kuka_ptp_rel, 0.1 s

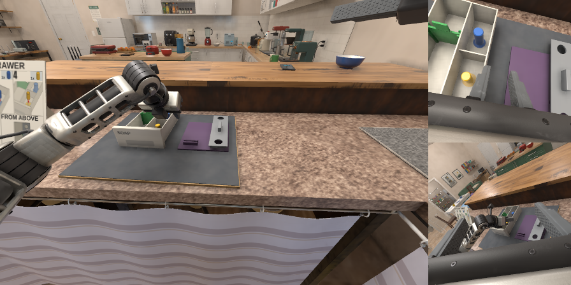R joints 79 35 -26 122 -110 71 50, 428 -58 383, 64 76 -12, 68 -64 -36, 110. L joints 67 46 -49 98 -136 85 45, 602 277 99, 68 9 -73, 13 -99 0, 31. Torso joints 366. Camera 126 20 343, 80 18 -57, 22 -98 0

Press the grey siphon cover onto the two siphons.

L: PTP_REL {A1 0.61, A2 -3.33, A3 -1.51, A4 -0.70, A5 -2.98, A6 0.57, A7 2.28}
L: GRIP(36.6)
